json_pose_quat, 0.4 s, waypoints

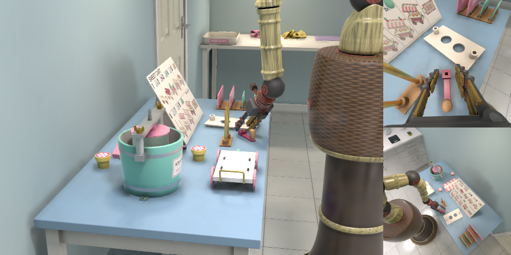R 416 -186 42, 31 -60 -74, -89 -46 0, 46. Base. Camera 543 1639 662, 4 -94 -33, -100 -5 0
{"arm": {"position": [0.416, -0.186, 0.042], "rotation": [0.188, 0.797, -0.483, 0.310], "gripper": 0.046}, "base": [0.000, 0.000, 0.000]}

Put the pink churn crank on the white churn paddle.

{"arm": {"position": [0.417, -0.191, 0.031], "rotation": [0.186, 0.796, -0.484, 0.313]}}
